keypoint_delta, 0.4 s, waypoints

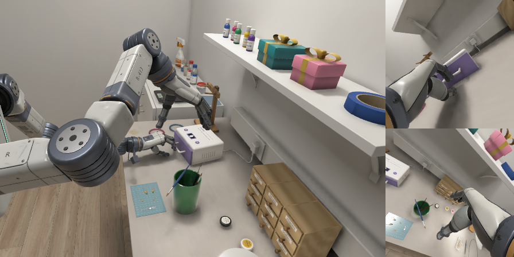R 4 329 606, 0 100 0, 96 0 28, 96, tips 15 -12 123, 21 106 124, 4 106 125, -13 107 122, -28 104 102. L -35 657 950, 62 71 33, -63 71 -32, 22, tips 15 -28 125, 24 -65 125, 6 -64 125, -10 -41 66, -22 -39 60. Camera 689, 5 49 87, 100 -10 0

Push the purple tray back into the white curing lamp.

R500501500 L493495497482520491518479510t500516500i500480500m501478500r500500500l500499500
